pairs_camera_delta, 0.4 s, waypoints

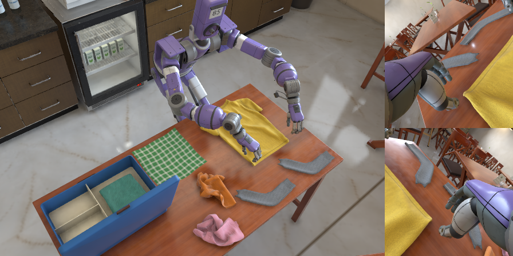R 288 132 1720, 6 69 72, 85 34 -39, 40, tips 15 19 124, 21 74 125, 4 75 125, -13 75 121. L 521 1 1838, 0 72 69, -27 -67 69, 41, tips 15 -19 124, 21 -75 125, 4 -75 125, -13 -75 121. Base. Camera 1486, 3 -64 -77

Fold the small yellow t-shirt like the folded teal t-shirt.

R: position x=-117 y=-101 z=-7 rotation rx=+3.3 ry=-5.5 rz=+1.0 grip=-1 thumb thumb_x=+0 thumb_y=+0 thumb_z=+0 index index_x=+0 index_y=+1 index_z=+0 middle middle_x=+0 middle_y=+0 middle_z=+0 ring ring_x=+0 ring_y=+0 ring_z=+0 | L: position x=-35 y=-147 z=+35 rotation rx=+5.3 ry=+0.9 rz=+3.4 grip=-1 thumb thumb_x=+0 thumb_y=+0 thumb_z=+0 index index_x=+0 index_y=+0 index_z=+0 middle middle_x=+0 middle_y=+0 middle_z=+0 ring ring_x=+0 ring_y=+0 ring_z=+0
